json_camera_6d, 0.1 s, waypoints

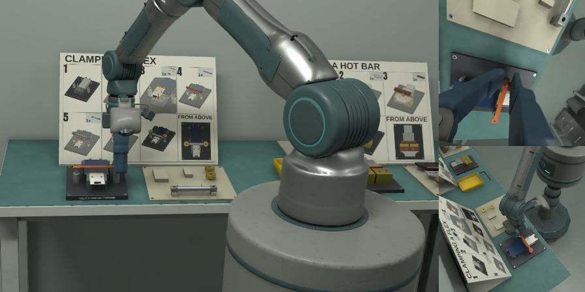R -241 53 1762, -4 98 17, 20 18 -96, 15. Camera 727, 7 -94 -34
{"arm": {"position": [-0.241, 0.053, 1.762], "rotation": [0.979, 0.005, 0.202, 0.198, 0.179, -0.964], "gripper": 0.015}}

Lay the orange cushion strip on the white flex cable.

{"arm": {"position": [-0.241, 0.059, 1.764], "rotation": [0.979, 0.001, 0.202, 0.198, 0.185, -0.963], "gripper": 0.010}}
